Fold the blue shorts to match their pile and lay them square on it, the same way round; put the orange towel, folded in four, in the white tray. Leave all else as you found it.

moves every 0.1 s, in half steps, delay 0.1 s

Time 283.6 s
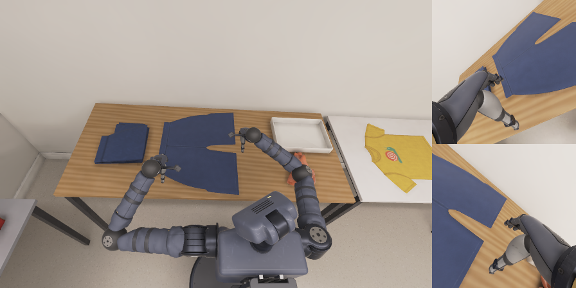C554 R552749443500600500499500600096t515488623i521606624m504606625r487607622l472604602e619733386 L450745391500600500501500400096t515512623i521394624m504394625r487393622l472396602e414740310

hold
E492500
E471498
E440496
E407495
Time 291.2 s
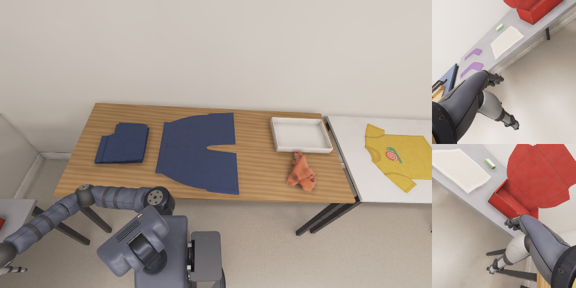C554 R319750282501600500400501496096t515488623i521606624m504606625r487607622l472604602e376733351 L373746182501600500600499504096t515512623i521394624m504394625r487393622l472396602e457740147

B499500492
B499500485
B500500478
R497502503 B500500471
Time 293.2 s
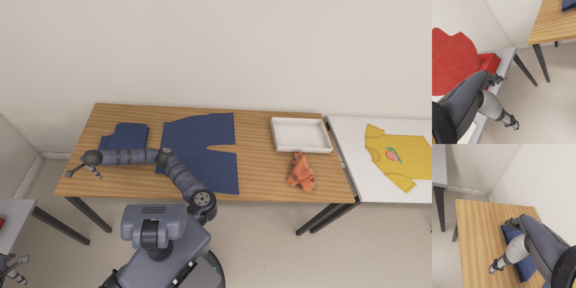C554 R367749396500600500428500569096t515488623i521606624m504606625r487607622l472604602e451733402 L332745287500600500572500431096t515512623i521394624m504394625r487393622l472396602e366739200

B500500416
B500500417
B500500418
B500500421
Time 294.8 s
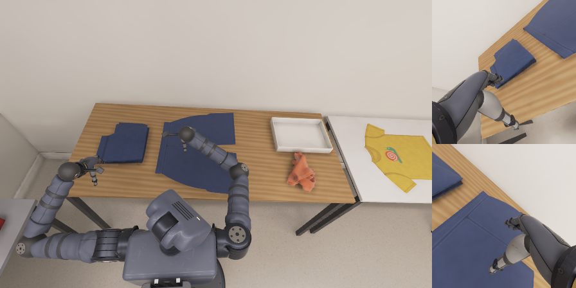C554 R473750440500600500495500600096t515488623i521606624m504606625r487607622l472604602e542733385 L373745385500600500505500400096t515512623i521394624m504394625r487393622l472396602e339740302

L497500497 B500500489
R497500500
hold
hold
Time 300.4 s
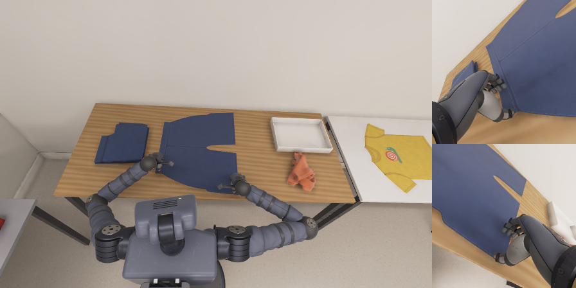C554 R541781390500600500499500600052t515514624i521580625m504580625r488581622l473583609e610737322 L437781419500600500501500400051t515486624i521420625m504420625r488419622l473418609e374764354

R500506502 L500506502
R500508502 L500508502
R500510502 L500510502
R500510502 L500512502
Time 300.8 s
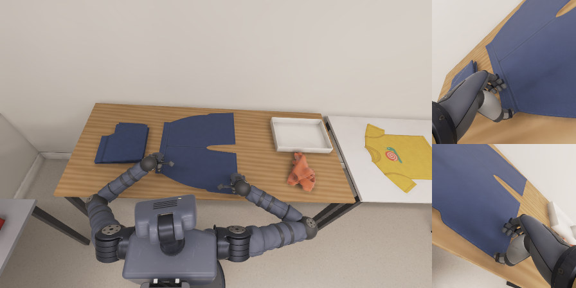C554 R541782390500600500499500600052t515514624i521580625m504580625r488581622l473583609e610738322 L437782419500600500501500400051t515486624i521420625m504420625r488419622l473418609e374764353

R500510502 L500510502
R500510502 L500510502
R500510502 L500508502
R500508500 L500508502
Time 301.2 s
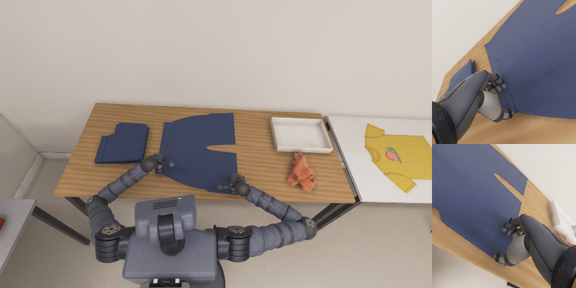C554 R541785391500600500499500600052t515514624i521580625m504580625r488581622l473583609e610739322 L437784419500600500501500400051t515486624i521420625m504420625r488419622l473418609e374765353

R500506500 L500508502
hold
hold
R500506502t500505500i500495500m500496500r500495500l500495500 L500506502t501495500i500504501m500504501r500505500l500504500
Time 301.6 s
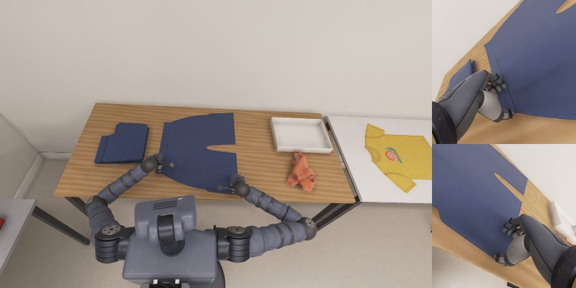C554 R541785391500600501499499600052t515513624i521580625m504580625r488581622l473583609e610739322 L437785420500600500501500400051t515487624i521421625m504421625r488419622l473418609e374765352

R499506504 L499506504
R499506506m500496500r500495500l500496500 L499506506i500505500m500505500r500505500l500504500
R501506506t500505500i500496500m500496500r500495500l500496500 L499506506t500495500i500506500m500505500r500505500l500504500
R501506504i500496500m500496500r500495500l500495500 L499506504i500506500m500505500r500505500l500504500
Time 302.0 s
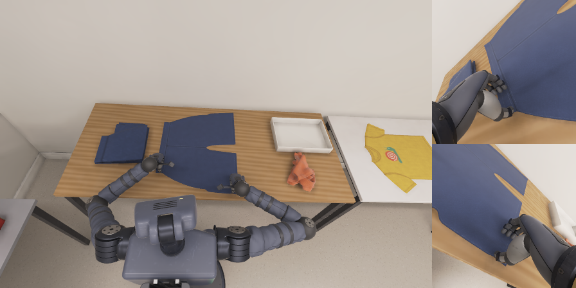C554 R541785392500600500499500600045t515516625i521576625m504576625r488576622l472578609e610739323 L437785420500600501501501400043t515483625i521425626m504424625r488424622l473422609e375765353

R501506504t500505500i500496501m500496501r500495500 L501506504t500496500i500506500m500505500r500505500l500504500
R501506504t500505500i500496501m500496501r500495500l500495500 L501506504t500495500i500507500m500505500r500505500l500505500
R501506504t500505500i500495500m500495500r500495500l500495500 L499506504t500495500i500507500m500505500r500505500
R501506504t500505500i500493500m500495500r500495500l500495500 L499506504t500495500i500507500m500505500r500505500l500505500
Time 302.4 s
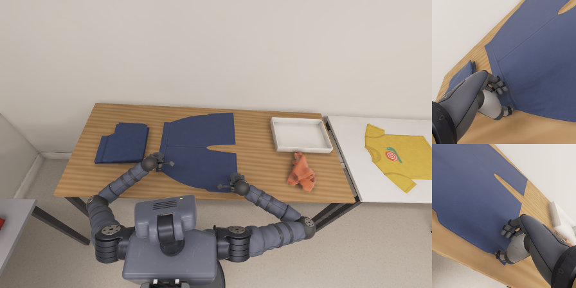C554 R541785393500600501499499600036t515521625i521571626m504572626r488569622l472571609e609740323 L437785421500600501501501400034t515479625i521430626m504430625r488431622l473428609e375765353

R501506504t500506500i500493500m500495500r500495500l500495500 L499508504t500494500i500508499m500505500r500505500l500505500
R499506504t500506500i500493500m500495500r500495500l500495500 L499508504t500494500i500509499m500505500r500505500l500505500
R499506504t500506500i500492500m500495500r500495500l500495500 L499508504t499493499i500508499m500505500r500505500l500505500
R501506504t500506500i500492500m500495500r500495500l500495500 L499506504t499493499i500507499m500505500r500505500l500505500
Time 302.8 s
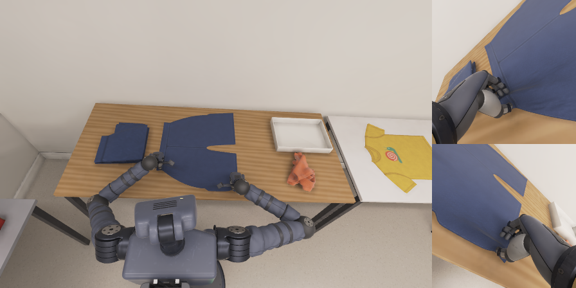C554 R541785394500600501499499600024t515527625i521565626m504566625r488563622l472565609e609740324 L437785423500600501501501400022t516474625i521437626m504436625r488437622l472434609e375765353

R501508504t500506500i500492499m500495500r500495500l500495500 L500506502t499494499i500507499m500505500r500505500l500505500
R502508502t500507500i500490499m500495500r500494500l500494500 L500506502t499495500i500507500m500505500r500505500l500505500
R502508502t500508499i500496499m500494500r500494500l500494500 L501506504t499495500m500505500r500505500l500505500
R501508504t500509499m500494500r500494500l500494500 L501508504t500495500i499507499m500505500r500505500l500505500
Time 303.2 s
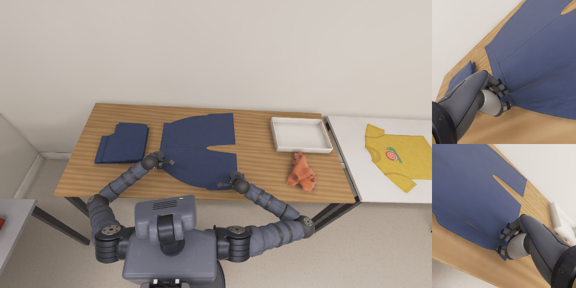C554 R541785395500600501499499600014t515531626i521559627m504560626r488556622l472558609e609741325 L437785423500600501501501400011t515468625i522443626m504442625r488444622l472440609e376765354

Rt500504499m500494500r500494500l501494500 L499508504t500494500i499508499m500505500r500506500l500505500
R502508502m500494500r500494500l501494500 Lt500493500i500507499m500505500r500506500l500506500
Rm500494499 L500508502t500496499i500507498m500506499r500506500l500506500
Rm500494499 Lt500497499i500504499m500506499l501505500
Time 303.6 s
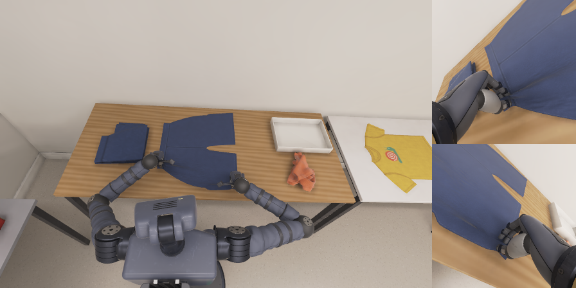C554 R541785395500600501499499600010t515532625i521559626m504553626r487549622l472551610e609741325 L437785424500600501501501400005t515467626i522448626m504447626r487450622l472447610e376765354

Rt500511497i499494498m500497498r500500499l500500499 Lm500506499
Rt502526491i499486495m501494497 Lt501479494i499509497m500503498
Rt504538483i499480492m501491495 Lt503465486i498517493m500507496
Rt505538480i499481491m501490495 Lt505455477i497523489m501510494
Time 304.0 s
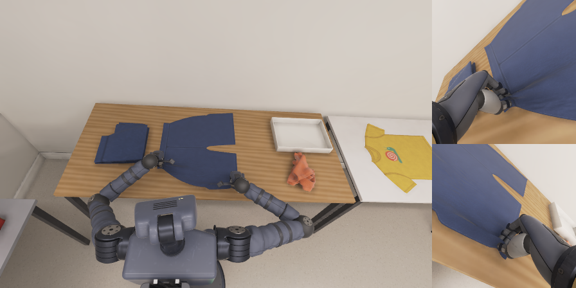C554 R541785395500600500499500600001t516536624i521554625m504551625r488548621l473550609e609741325 L437785424500600500501500400003t515467626i522449626m504449626r487453622l473451609e376765354

Rt504538479l500500501 Li497524488
Ri496482491m500489494r500499500l500499501 Lt506457477
Rt504537480i499481491 Lm499511494
Rm501488494
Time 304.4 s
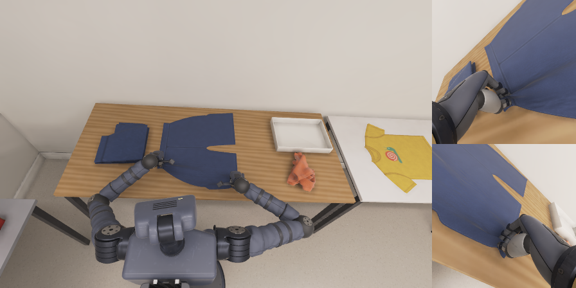C554 R541785395500600501499499600000t516538624i521554625m503550625r487547621l472550610e609741325 L437785424500600500501500400001t516465625i522448626m506449626r487453622l473451609e376765354

R500502502t504537480i498480491 L500504500
R502494502 L502498502
R501484504 L501490504
R501474506i498479490 L499482504
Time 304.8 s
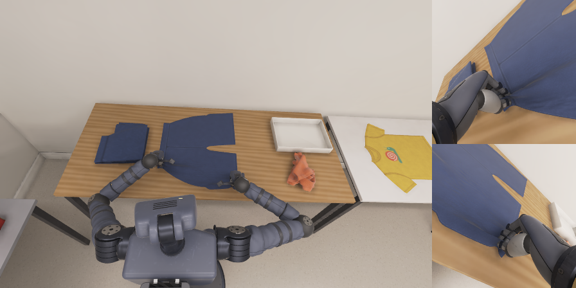C554 R541784396500600500499500600000t517539624i521554625m505550625r488547621l472549610e609741325 L437784424500600500501500400001t516465625i522448626m503449625r487453622l473451609e376765355

R499468506 L497476504
R499468506 L499476504
R499468508 L499476504
R501468506 L499476504
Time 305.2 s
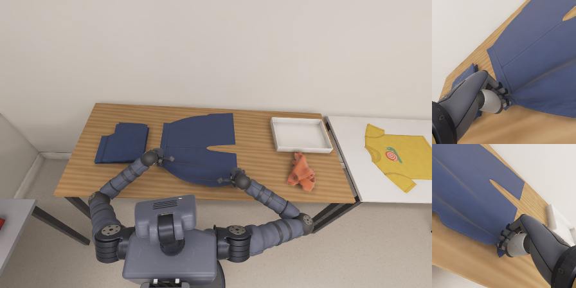C554 R541778397500600500499500600000t517540624i521554625m505550625r488547621l472549610e608740327 L437780425500600500501500400001t516465625i522448626m503449625r487453622l473451609e377763357

R501470506 L499478504
R499476504 L500482502
R499482504 L500486502
hold
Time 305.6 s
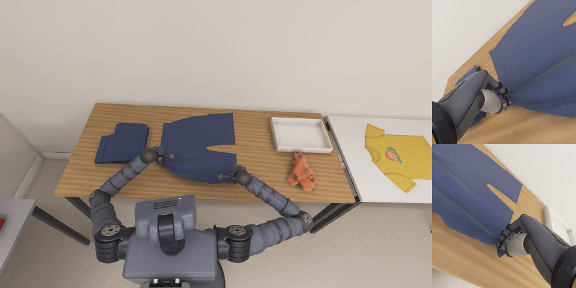C554 R541772398500600500499500600000t517540624i521554625m505550625r488547621l472549610e608739329 L437775426500600500501500400001t516465625i522448626m503449625r487453622l473451609e377761358

hold
hold
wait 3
R500496500 L500498500
R499486504 L500496502
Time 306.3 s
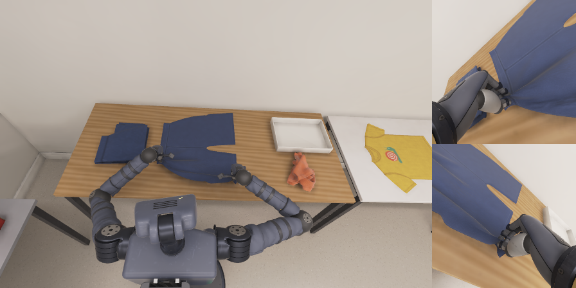C554 R541771398500600500499500600000t517540624i521554625m505550625r488547621l472549610e608739330 L437775426500600500501500400001t516465625i522448626m503449625r487453622l473451609e378761359

R501474508 L499492504
R500468512 L499492504
R497466514 L499492504
R497466514 L501490506
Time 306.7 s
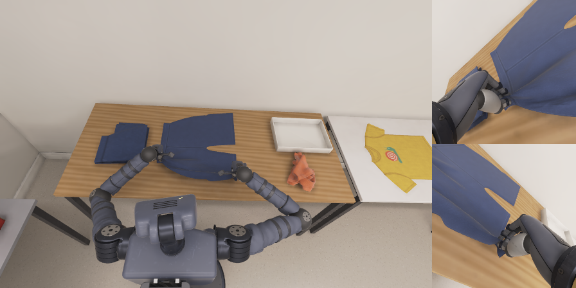C554 R541766401500600500499500600000t517540624i521554625m505550625r488547621l472549610e607739332 L437773427500600500501500400001t516465625i522448626m503449625r487453622l473451609e378760360

R499464516 L501488506e499488508
R498462520 L501488506
R498460522e491488527 L499488506
R498458524e488486530 L501488508
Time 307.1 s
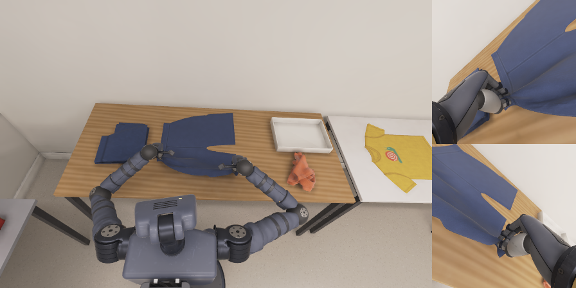C554 R540758405500600500499500600000t517540624i521554625m505550625r488547621l472549610e605738338 L438771428500600500501500400001t516465625i522448626m503449625r487453622l473451609e378758361

R499458526 L499486508
R499460530 L501486508
R499460530 L501486508
R499462530 L501486508
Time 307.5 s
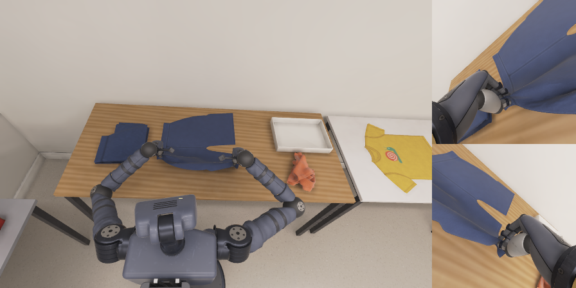C554 R540749411500600500499500600000t517540624i521554625m505550625r488547621l472549610e601736344 L438768430500600500501500400001t516465625i522448626m503449625r487453622l473451609e379757363

R498464532 L501486508
R498468534 L501488506
R498470534 L501490506
R498472534 L501488506
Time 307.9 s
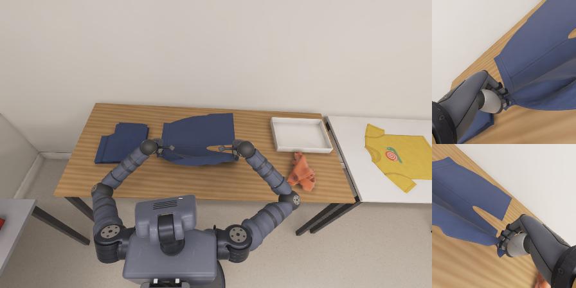C554 R540742418500600500499500600000t517540624i521554625m505550625r488547621l472549610e597734351 L438766432500600500501500400001t516465625i522448626m503449625r487453622l473451609e380755365

R498474532 L501488506
R499478530 L499490506
R499480528 L499492504
R497482528 L501492504
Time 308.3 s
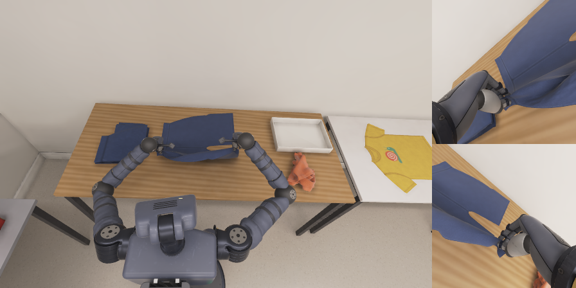C554 R539736425500600500499500600000t517540624i521554625m505550625r488547621l472549610e593732357 L438763433500600500501500400001t516465625i522448626m503449625r487453622l473451609e381754366

R497484526 L501492504
R499490516 L500494502
hold
hold
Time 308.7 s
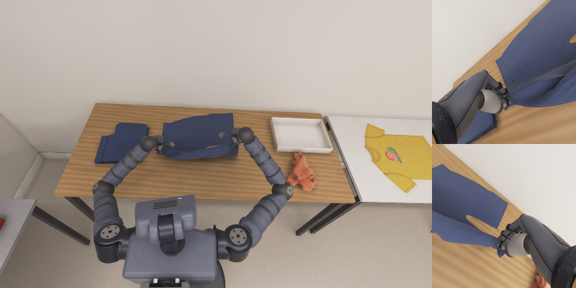C554 R539734429500600500499500600000t517540624i521554625m505550625r488547621l472549610e590730361 L438762434500600500501500400001t516465625i522448626m503449625r487453622l473451609e382753367

hold
hold
hold
B506500499
